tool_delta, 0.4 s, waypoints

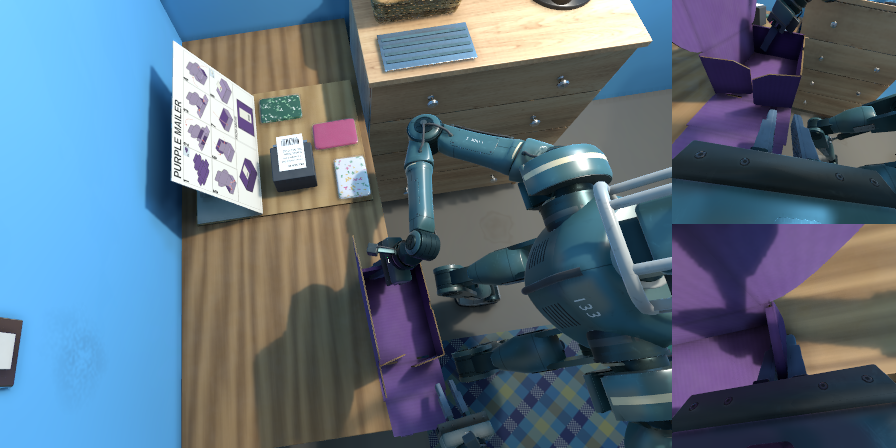R 49 1012 240, -49 87 -9, -18 0 98, 9. L 206 994 -42, -25 38 89, 97 8 24, 22. Base. Camera 1822, -5 94 35, 100 5 0

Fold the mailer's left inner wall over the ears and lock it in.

R501500500500500499491 L484547477516491510500 B500500500
